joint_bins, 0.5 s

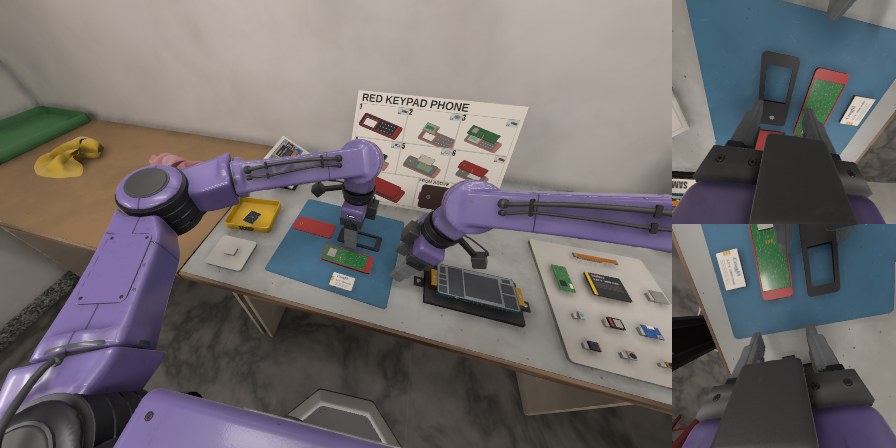R joints 140 33 43 117 -32 -53 -15, 439 -71 52, 5 34 -94, 99 -15 -1, 60. L joints 100 23 85 88 -45 -109 1, 512 41 41, -1 0 -100, -99 15 1, 58. Torso joints 590. Base. Head 11 48. Camera 128 14 504, 65 13 -75, 19 -98 0

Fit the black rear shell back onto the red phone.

128 128 128 128 128 128 128 164 125 125 129 125 124 130 127 157 128 128 128 128 128 128
